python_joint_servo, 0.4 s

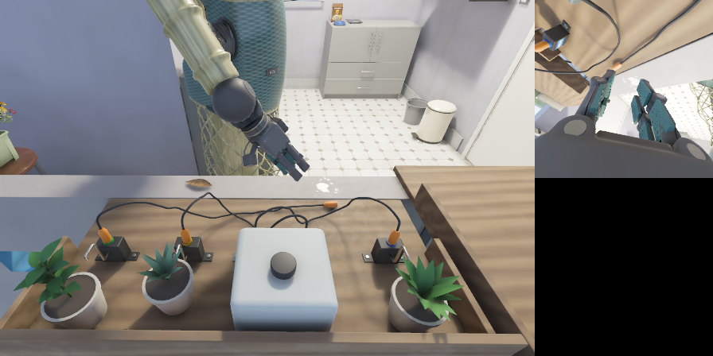R joints 155 34 -6 116 16 -29 56, 677 -338 150, 27 52 -81, -96 12 -24, 38. Torso joints 678. Camera 1052 -733 559, -59 49 -64, 64 77 0
arm.servo_j([2.702, 0.601, -0.103, 2.022, 0.281, -0.512, 0.982])
arm.gripper.move(0.038)
torso.move(0.678)

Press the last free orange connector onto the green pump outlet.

arm.servo_j([2.472, 0.852, 0.179, 1.998, 0.512, -0.376, 1.015])
